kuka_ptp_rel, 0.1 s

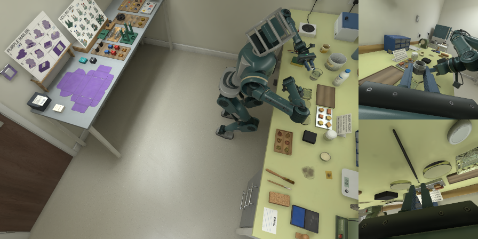R joints 99 32 -108 138 -132 103 126, 403 -141 853, 67 -24 -70, 34 94 0, 14. L joints 88 75 -99 135 -137 -6 -142, 401 85 975, 43 -90 -6, -90 -43 0, 24. Torso joints 264. Base. Camera -57 -1132 2184, -22 42 -88, 94 32 -8

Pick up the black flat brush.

R: PTP_REL {A1 -0.05, A2 0.28, A3 -0.20, A4 -0.20, A5 -0.33, A6 -0.34, A7 -0.31}
L: GRIP(0.1)
